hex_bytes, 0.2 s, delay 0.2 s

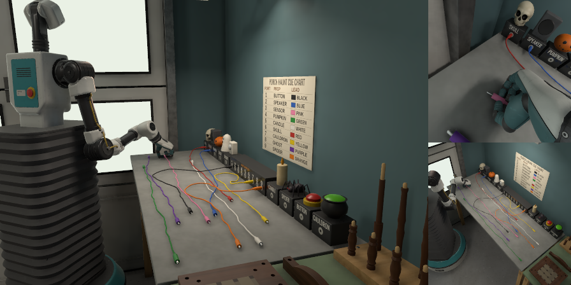R -276 425 1742, -10 97 22, 91 0 43, 2, tips 18 34 105, 19 57 107, 6 43 73, -10 40 65, -21 39 59. Base. Camera 419, 0 19 98, 100 2 0

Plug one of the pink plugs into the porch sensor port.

80F7FD7C6800800800FFF7FF8157F88047E48038018017DC8017FF7DC8078007F0800800800
